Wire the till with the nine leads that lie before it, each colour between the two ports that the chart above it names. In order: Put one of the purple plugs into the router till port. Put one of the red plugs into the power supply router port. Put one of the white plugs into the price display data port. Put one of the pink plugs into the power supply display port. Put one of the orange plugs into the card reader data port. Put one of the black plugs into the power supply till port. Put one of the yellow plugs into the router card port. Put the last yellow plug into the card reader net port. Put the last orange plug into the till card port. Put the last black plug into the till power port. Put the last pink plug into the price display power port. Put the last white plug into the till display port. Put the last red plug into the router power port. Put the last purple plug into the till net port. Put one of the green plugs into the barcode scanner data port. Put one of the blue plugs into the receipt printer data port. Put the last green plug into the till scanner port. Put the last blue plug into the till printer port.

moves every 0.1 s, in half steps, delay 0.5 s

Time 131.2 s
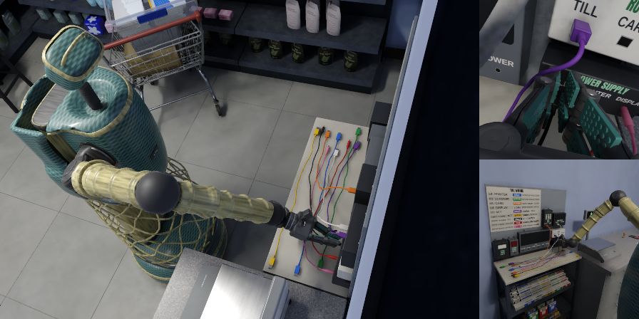C556 R527852392588533466464500407010e409736385

R496500502
hold
R499498503
hold
hold
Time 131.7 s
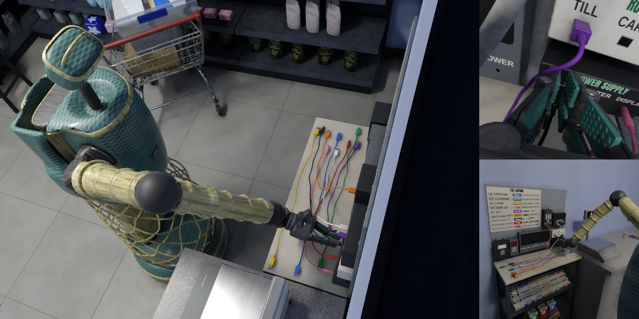C556 R527852392588532466464500407010e409736385

hold
R499498503500500500510
hold
hold
hold
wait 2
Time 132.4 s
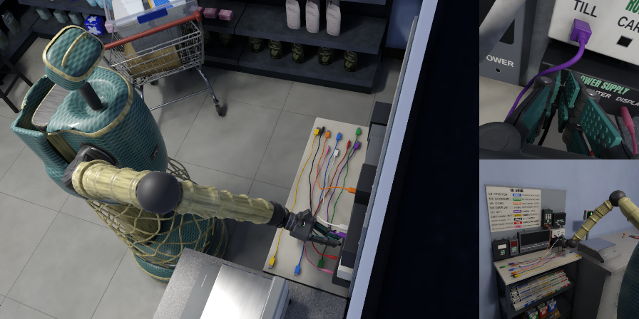C556 R527852392588532466464500407011e410736385

R474494510500502500506
R449490519501506502500
R439486521502518505500e491462533
R440490518504528509500e501458555
R443492519505534511500
R442492518505536511500
R441492516506536508500
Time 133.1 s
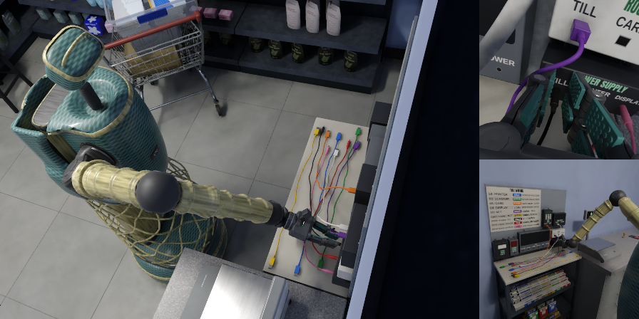C556 R521850394588532464462500407026e408733385

R441494516506536508500
R441496516505536506500e502480543
R439494515505538506500
R439494515504538505500
R438496513503538503500
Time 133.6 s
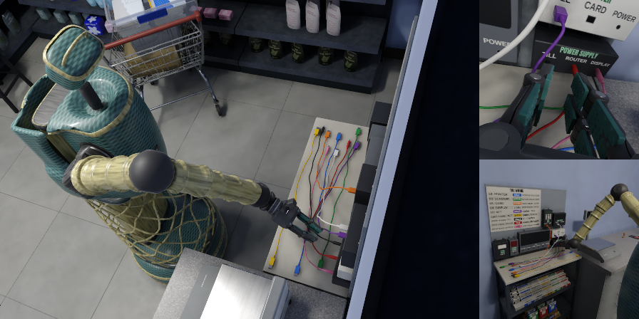C556 R505848399571541443437500422026e407723398

R438498513502538504500
R438498513501538502500
R437498511500538500500
R435500507498538501500
R435504503496538500500
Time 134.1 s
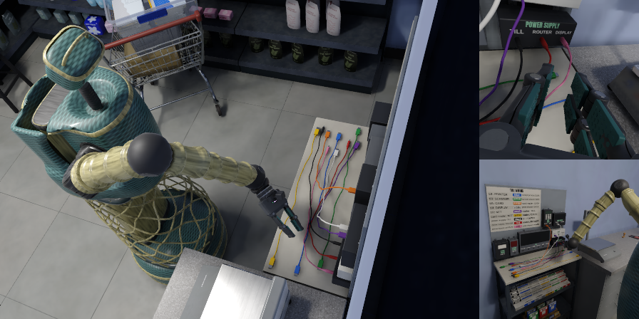C556 R490847402550546427417500444026e407719406

R440506499494538501500
R459512483494536501500
R482520466491536500500
R510524458491536500500
R530524460490536502500
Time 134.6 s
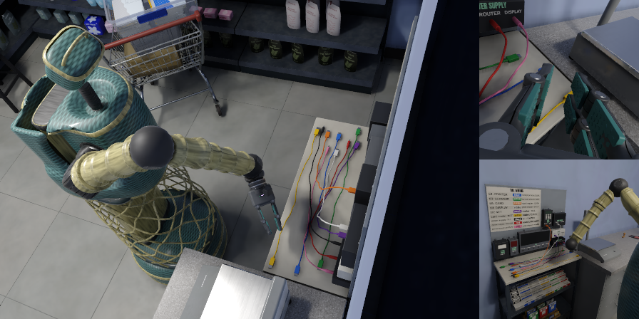C556 R473846405522547414403500475026e409720411

R539522465490536502500
R539524469489534500500
R531526477490528502500
R521526484491522504500
R510516493494512501500
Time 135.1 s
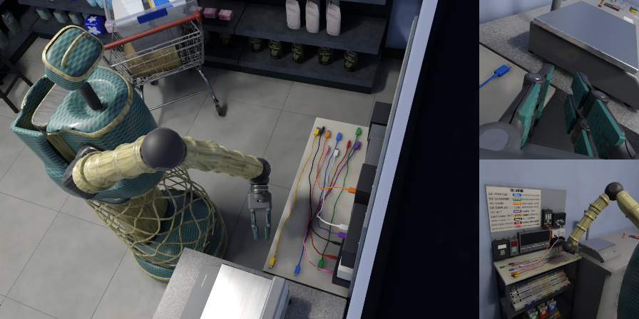C556 R468851397492540409400500508026e417730411

R502504499497504499500
hold
hold
R489520481500500500496
R479536468
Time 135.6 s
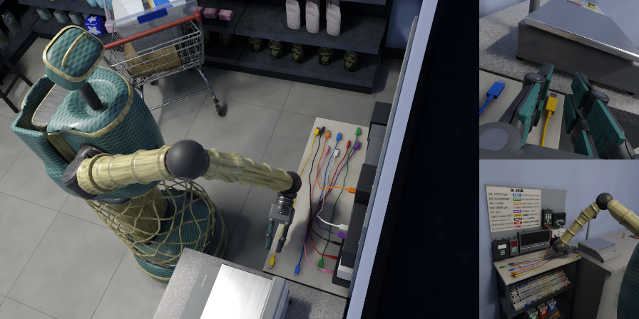C556 R476858391466532411406499535026e427744413

R482538475
R492530493
R499524503
R501518502
R500512500
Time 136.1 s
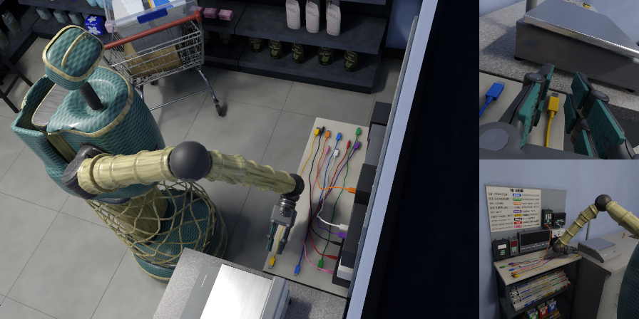C556 R474862387466532412407500536022e427746411

R500508500
hold
hold
R500502500500500500490
R500502500500500500490
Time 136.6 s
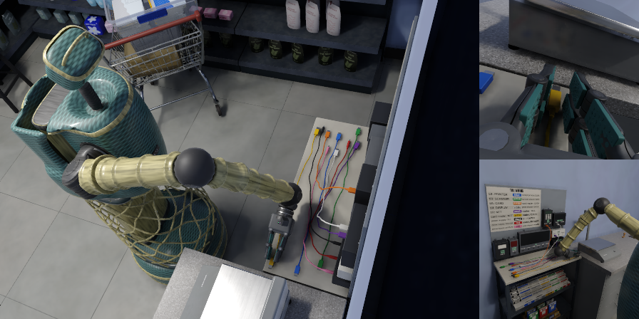C556 R473868386466532412407500536022e429751410

R500502500500500500490
R500502500502500499492
R500502500502500499492
R500502500500500500492
hold
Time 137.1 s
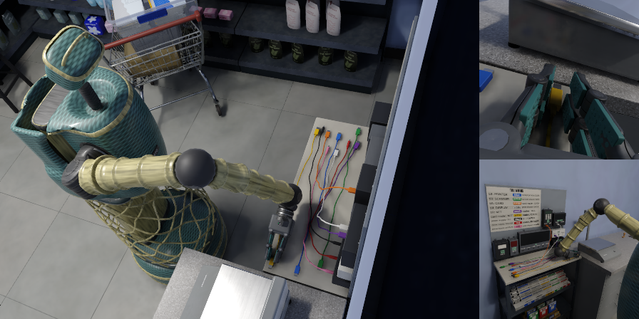C556 R473868386466531411407500536016e429751411

hold
R503482501502490499500
R504464500502480499500
R505454502500474500500
R507458501500468500500
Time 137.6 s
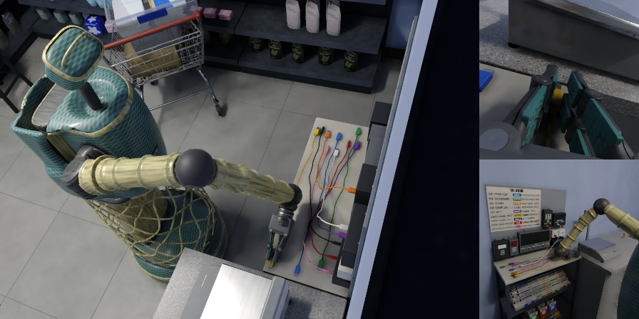C556 R473868386466531411407500536015e429751411

R512462501500464500500
R515462500500462500500
R516460501500462500500
R519462502500464500500
R521464503500464500500
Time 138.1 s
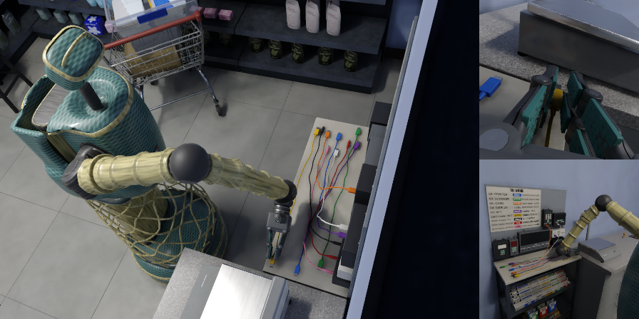C556 R474861386480531407402500521015e424740412

R523466503500462500500
R525466502500462500500
R525466502500464500500
R527468501500464500500
R529470502500462500500
